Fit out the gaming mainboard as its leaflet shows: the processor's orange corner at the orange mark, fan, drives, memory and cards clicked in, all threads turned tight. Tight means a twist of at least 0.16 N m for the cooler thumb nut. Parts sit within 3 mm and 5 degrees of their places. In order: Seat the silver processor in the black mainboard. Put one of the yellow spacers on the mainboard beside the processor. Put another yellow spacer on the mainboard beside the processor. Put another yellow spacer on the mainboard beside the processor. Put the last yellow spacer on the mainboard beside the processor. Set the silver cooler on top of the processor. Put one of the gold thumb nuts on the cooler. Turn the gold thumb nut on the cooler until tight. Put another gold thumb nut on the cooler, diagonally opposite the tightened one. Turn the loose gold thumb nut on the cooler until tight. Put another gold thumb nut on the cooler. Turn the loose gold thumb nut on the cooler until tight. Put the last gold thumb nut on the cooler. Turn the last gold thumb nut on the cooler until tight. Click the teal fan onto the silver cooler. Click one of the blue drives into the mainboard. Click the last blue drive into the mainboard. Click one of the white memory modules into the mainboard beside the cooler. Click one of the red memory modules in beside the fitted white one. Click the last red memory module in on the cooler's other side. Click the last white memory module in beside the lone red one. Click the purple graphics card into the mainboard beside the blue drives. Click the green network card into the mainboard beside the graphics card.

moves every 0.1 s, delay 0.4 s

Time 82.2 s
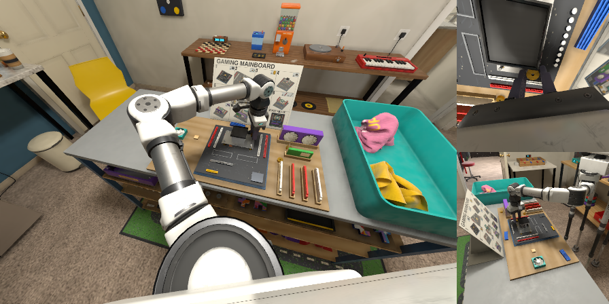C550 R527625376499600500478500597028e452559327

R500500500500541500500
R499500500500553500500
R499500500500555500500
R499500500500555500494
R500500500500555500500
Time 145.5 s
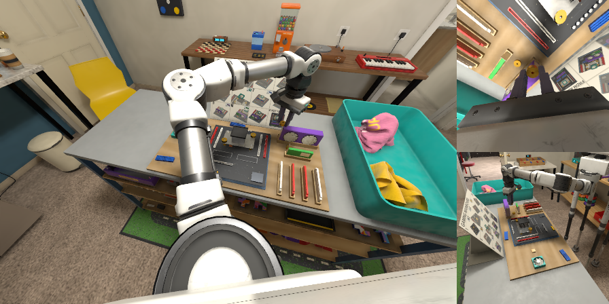C550 R553604373500600501438499578024e471548332

R468531487500512500500
R481535493500507500500
R492529497
R499517500
hold
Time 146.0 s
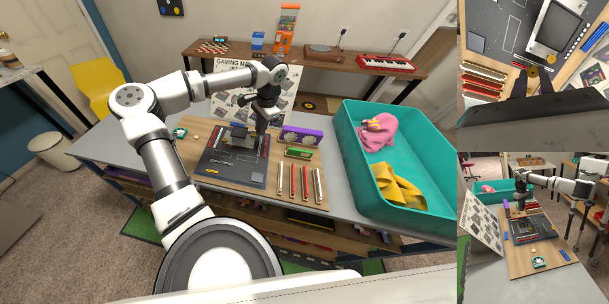C550 R528608364500600501464499593024e448552322

hold
hold
hold
R501501500499500500500
R501503499
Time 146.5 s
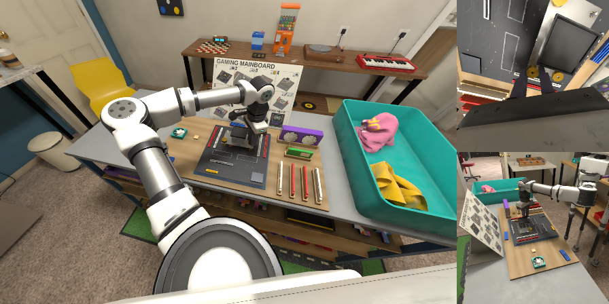C550 R523619362500600501470499595024e443557320

R501505499
R500506500
R500506500
R500506500
R500506500
R500504500
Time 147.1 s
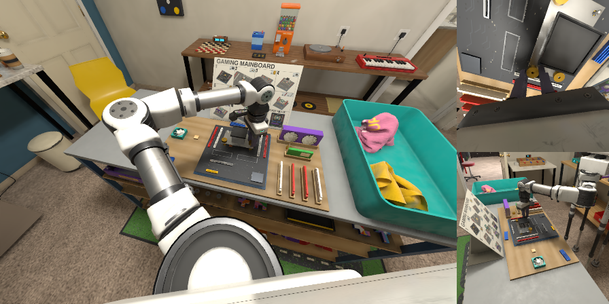C550 R524620361500600500470500595024e443558321

R500502500
R500500500
hold
hold
hold
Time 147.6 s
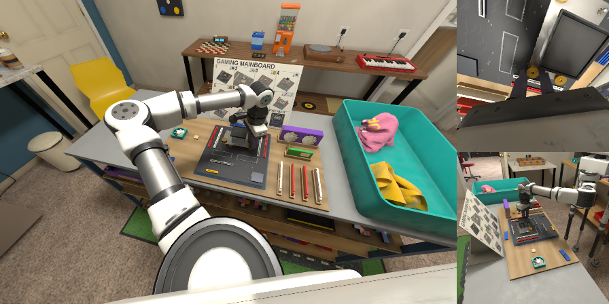C550 R524623362500600500470500595024e443559321

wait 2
R500500500500500500504
R500501500500503500500
R500501500500521500500
R500501500500541500500
R500501500500553500500
R500501500500555500500
R500501501500556500500
R500501501500555500500
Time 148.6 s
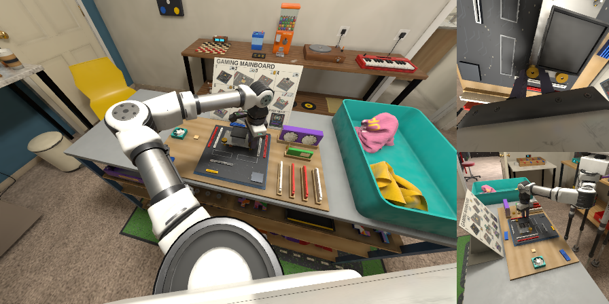C550 R524623362500600500488500599024e443560321

R500501501500555500500
R500501501500552500510
R500501501500534500505
R500501501500511500500
R500501501500481500500
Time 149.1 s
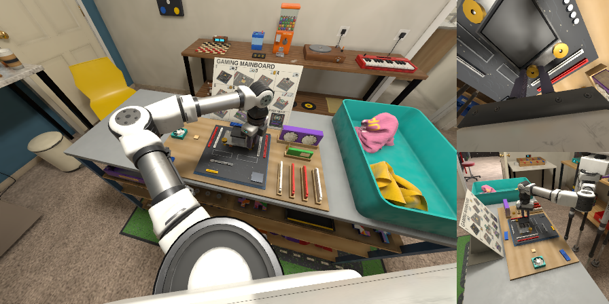C550 R524623361500600500574500568024e442564322

R501501501500459500500
R500500500500447500500
R500499500500445500500
R500499500500445500500
R500500500500445500500
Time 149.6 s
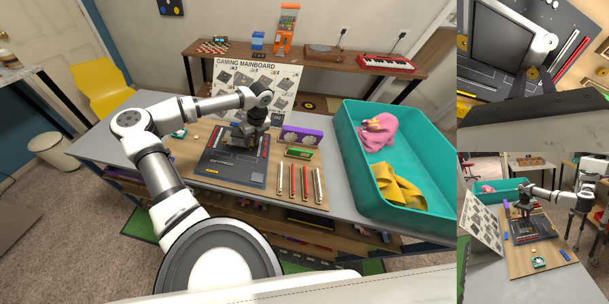C550 R524624362500600500587500550029e442565322

R500501500500444500500e500495499
R500500500500448500500
R500501500500466500500
R500502500500486500489
hold
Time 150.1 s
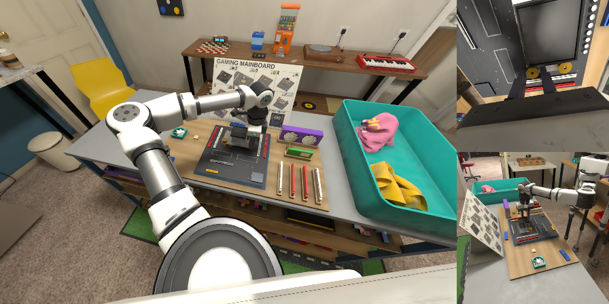C550 R524623362500600500519500598029e443561321

R500501500500504500500
R500501500500522500500
R500500500500541500500
R500500500500552500500
R500500500500555500500
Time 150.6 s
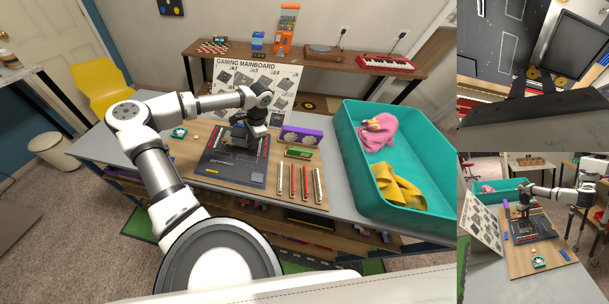C550 R524624362500600500470500595029e443560321

R500500501500555500494
R500500501500555500500
R500500501500555500500
R500500501500552500510
R500500501500534500505
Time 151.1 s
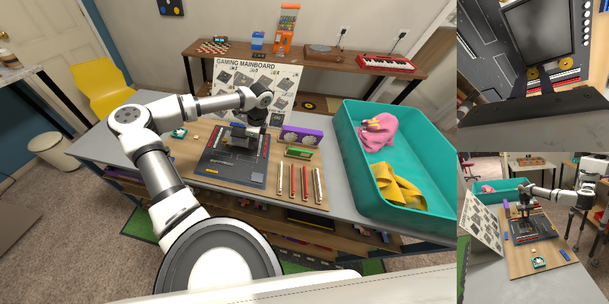C550 R524624361500600500534500594024e443562322

R500500501500511500500
R500500501500481500500
R500500500500459500500
R500500500500447500500
R501500500500445500500
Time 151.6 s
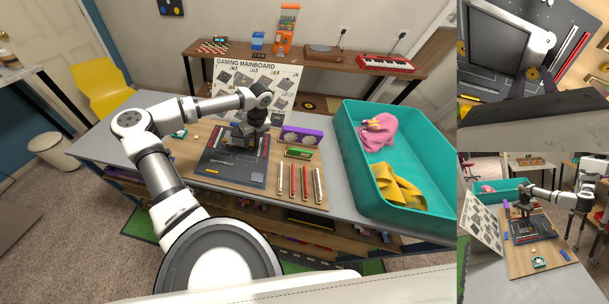C550 R524624362500600500594500534034e442565322

R500500500500445500500
R500500499500445500500e500496499
R500500500500445500500
R500500500500448500489
R500500500500466500500
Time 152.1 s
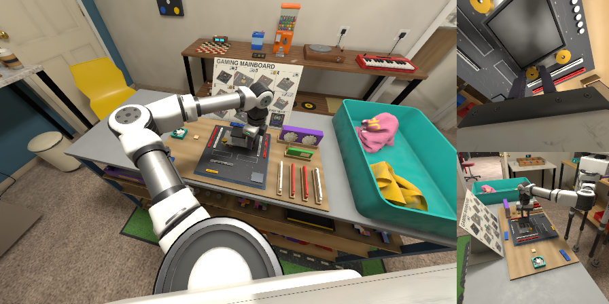C550 R524624362500600500546500589029e443563322

R500500500500486500500
R500500500
hold
hold
hold
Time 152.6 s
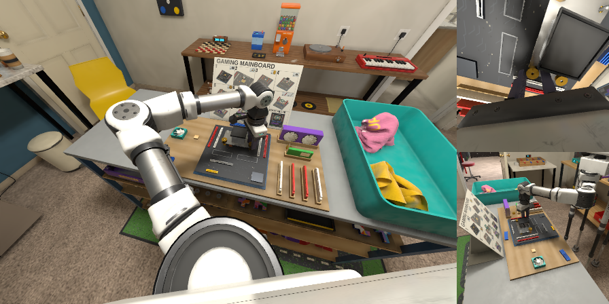C550 R524624362500600500472500596029e443560321

hold
R500500500500521500500
R500500500500543500500
R500500500500555500500
R500500500500555500500
R500500501500555500500
R500500501500555500500
R500500501500555500500
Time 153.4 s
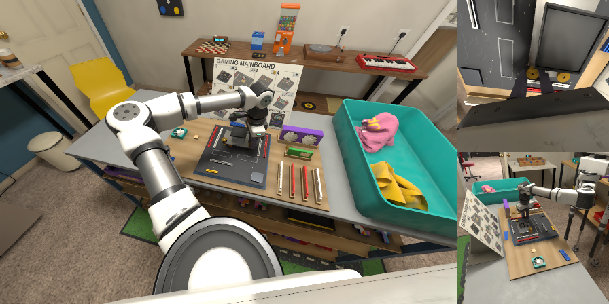C550 R524624362500600500497500600024e443561322

R500500501500552500510
R500500501500534500505
R500500501500510500500
R501500501500481500500
R500500500500459500500
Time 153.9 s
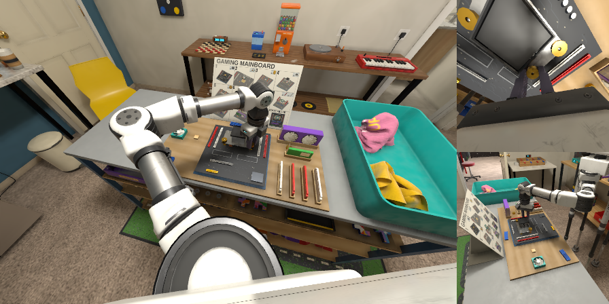C550 R524624361500600500580500560024e442564322

R500500500500447500500
R500500500500445500500
R500500500500445500500
R500500500500445500500e500494499
R500500500500445500500
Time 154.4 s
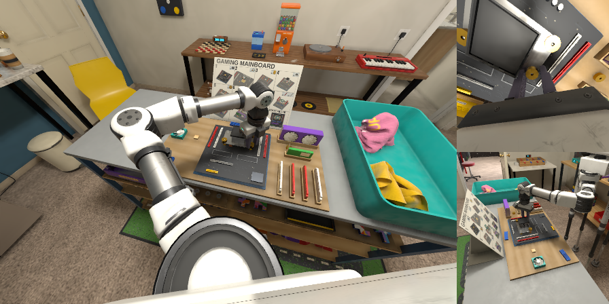C550 R524624362500600500582500557029e443564322

R500500500500448500490
R500500500501466500500
R500500500500489500500
R500500500500519500500
R500500500500541500500
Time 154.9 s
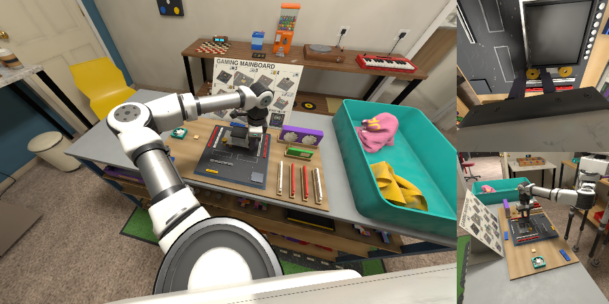C550 R524624362500600500500500600029e443561322

R500500500500553500500
R500500500500555500500
R500500501500555500495
R500500501500555500500
R500500501500555500500
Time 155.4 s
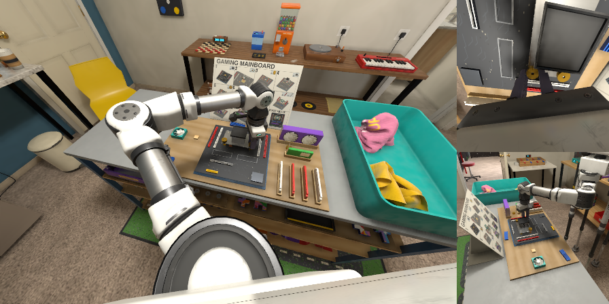C550 R524624362500600500497500600023e443560321

R500500501500552500510
R500500501500534500506
R500500502500511500500
R500500502500481500500
R500500501500458500500
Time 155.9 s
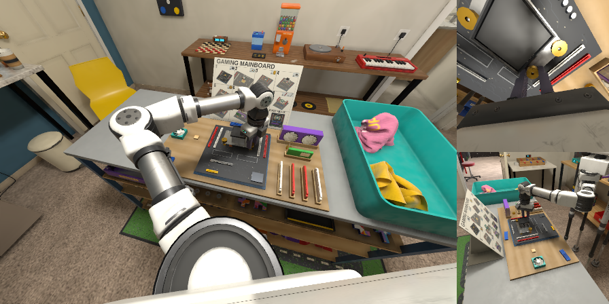C550 R524624361500600500574500567023e442564322

R501500500500447500500e500498500
R501500499500445500500
R500500500500445500500
R500500500500445500500
R500500500500445500500
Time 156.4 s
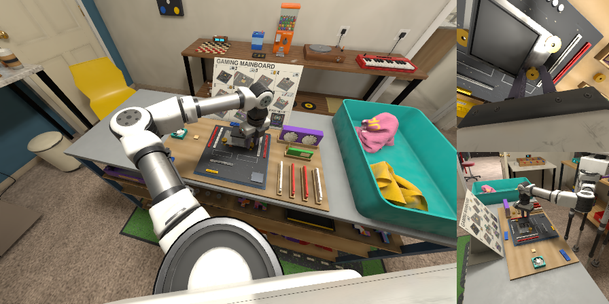C550 R523624362500600500582500558029e442564322

R500500500500448500490
R500500500500466500500
R500500500500489500500
R500500500500519500500
R500500500500541500500
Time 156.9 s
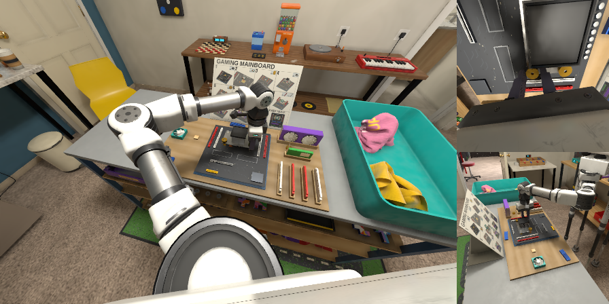C550 R524624362499600500500500600029e443561322

R500500500500553499500
R500500500500555499500
R500500501500555500495
R500500501500555500500
R500499501500555500500
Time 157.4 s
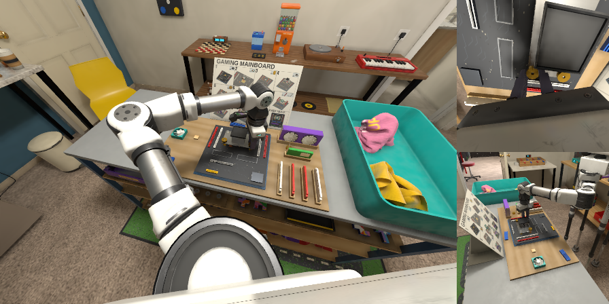C550 R524624362499600500497500600023e443561322

R500499501500552500510
R500499501500534500506
R500499501501511500500
R501499501501481500500
R500500501500459500500
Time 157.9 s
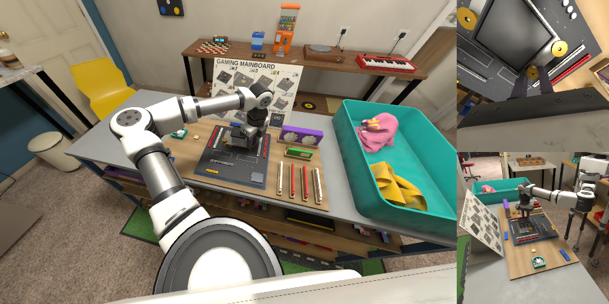C550 R524624361500600500580500560023e442565322

R500500500500447500500
R500500500500445500500
R500500500500445500500e500495499
R500501500500445500500
R500500500500445500500
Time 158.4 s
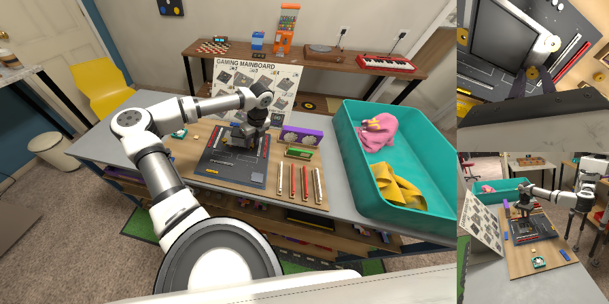C550 R524624362500600500587500550029e442565322

R500500500500448500490
R500500500500466500500
R500500500500486500500
hold
hold
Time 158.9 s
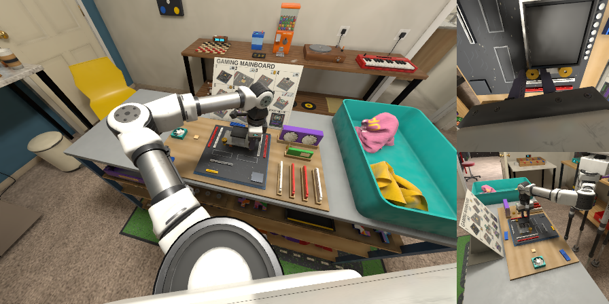C550 R524624362500600500510500600029e443561321

hold
R500500500500500500495
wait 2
R500500500500521500500
R500500500500543500500
R500500500500555500500
R500500500500555500500
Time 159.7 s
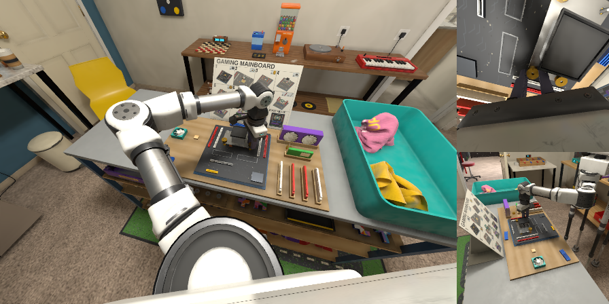C550 R524624362500600500470500595023e443560321

R500500501500555500500
R500500501500555500500
R500499501500555500500
R501499501500552500510
R501499501500534500506
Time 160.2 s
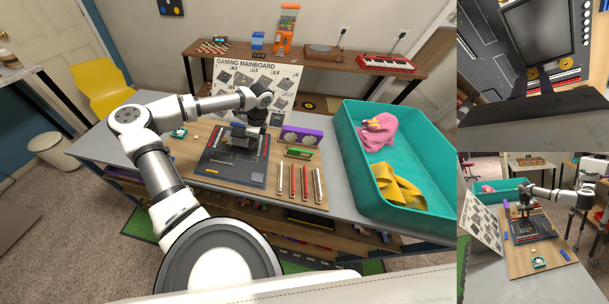C550 R524624361500600500544500590023e443562322

R501499501500511500500
R501499501500481500500
R501499501500459500500
R500500500500447500500e499497499
R500500500500444500500
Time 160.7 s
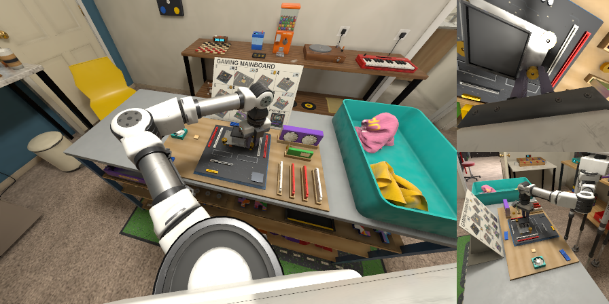C550 R524624361500600500594500534023e442565322

R500501500500444500500
R500500500500445500500
R499500499500445500500
R499500500500448500490
R500500500501466500500
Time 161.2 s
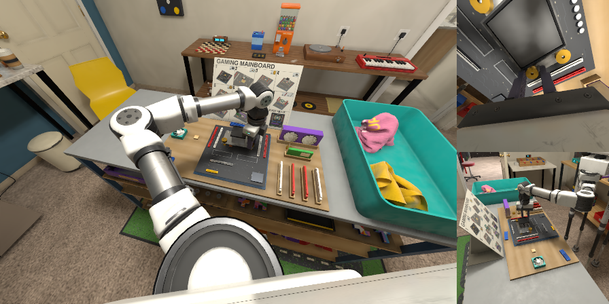C550 R524624362500600500555500584029e443564322

R501500500500490500500
R500500500500519500500
R500500500500541500500
R500500500500553500500
R500500500500555500495
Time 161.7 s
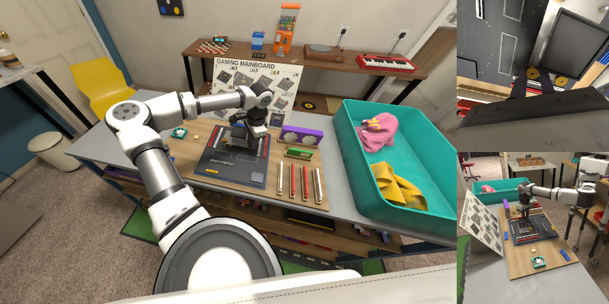C550 R524624362500600500471500596024e443560321

R500500500500555500500
R500500501500555500500
R500500501500556500500
R500500501500552500510
R501500501500534500506
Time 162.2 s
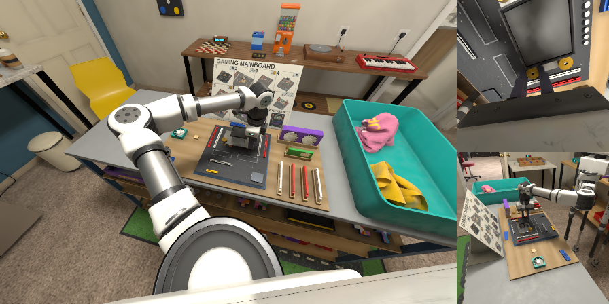C550 R524624361500600500543500590023e443562322

R501500501500510500500
R501500501500481499500
R501500501500459500500
R500500500500447500500e499497499
R500500499500445500500
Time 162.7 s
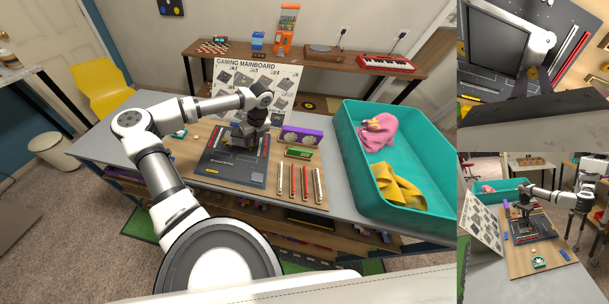C550 R524624361499600500594501534023e442565322

R499500500500445500500
R500500500500445500500
R500500500500445500500
R500500500500448500490
R500500500500466500500
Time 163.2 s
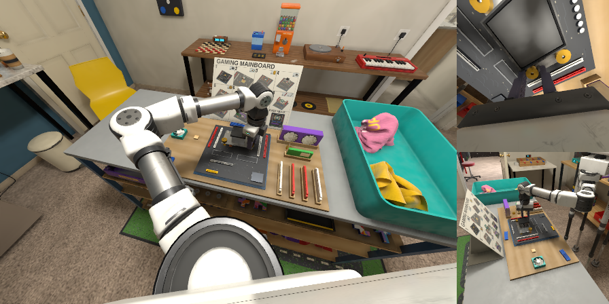C550 R524624362500600500546500589029e442564322

R500500500500489500500
R500500500500519500500
R500500500500541500500
R500500500500553500495
R500500500500555500500
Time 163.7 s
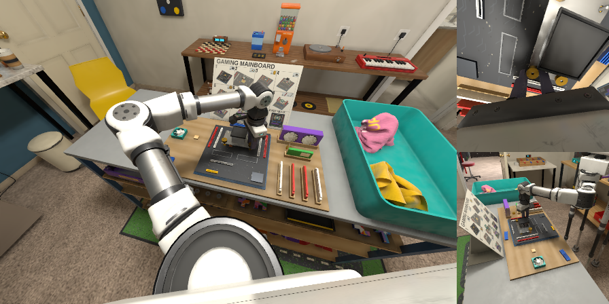C550 R524624362500600500471500596024e443560321

R500500501500555500500
R500500501500555500500
R500500501500555500500
R500500501500552500510
R501500501500534500506
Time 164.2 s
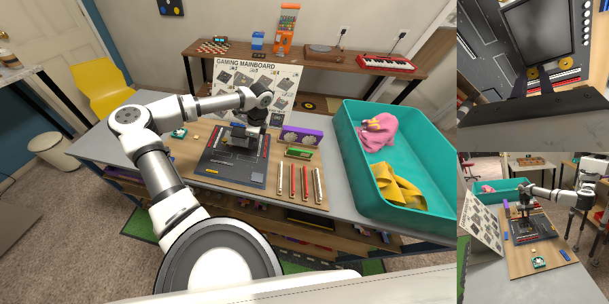C550 R524624361500600500543500590023e443563322

R501500501500511500500
R501500501500481499500
R500500501500459500500
R499500500500447500500e500496499
R500500499500445500500
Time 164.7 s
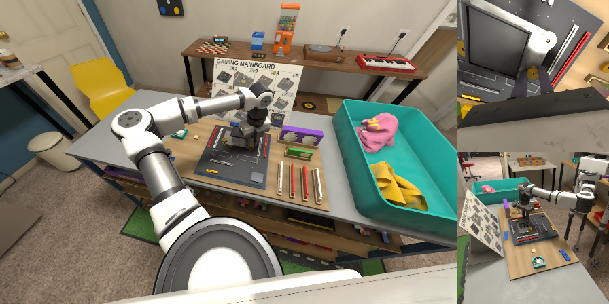C550 R524624361499600500594501534023e442566322

R500500499500445500500
R500500500500445500500
R500500500500445500500
R500500500500448500489
R500500500500466500500
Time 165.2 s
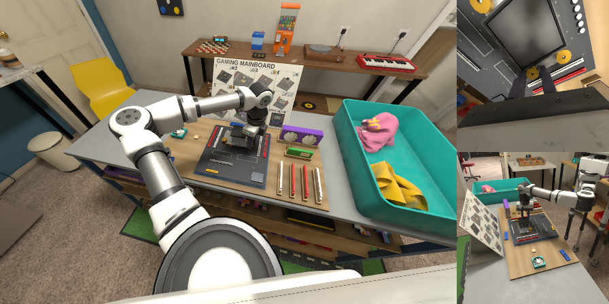C550 R524624362500600500546500589029e442564322

R500500500500486500500
hold
hold
hold
hold
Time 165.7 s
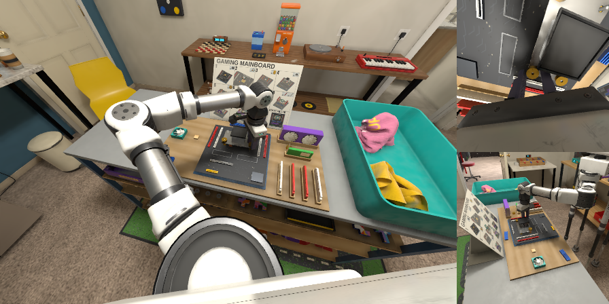C550 R524624362500600500472500596029e443560321

R500500500500521500500
R500500500500543500500
R500500500500555500500
R500500500500555500500
R500500500500555500500
R500500501500555500500
R500500501500555500500
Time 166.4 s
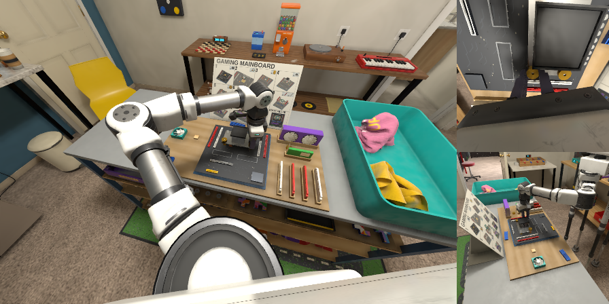C550 R524624362500600500507500600023e443561321

R501500501500552500510
R501500501500534500506
R501499501500510499500
R500500500500481500500
R499500499500459500500
